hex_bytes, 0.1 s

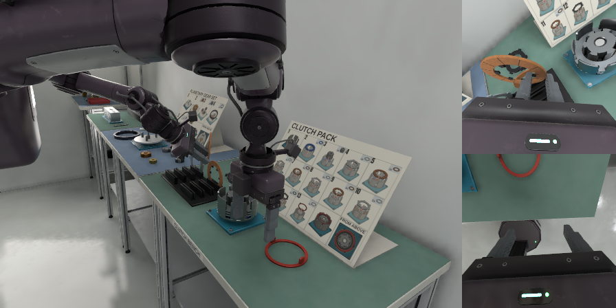R 56 332 528, 0 100 0, 58 0 -82, 88. L -71 335 920, 66 66 36, 2 47 -88, 25. Base. Camera 495, 1 33 94, 100 -3 0

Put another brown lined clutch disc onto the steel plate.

80080080080080080032A8588178027C87F2A88FF1800800800
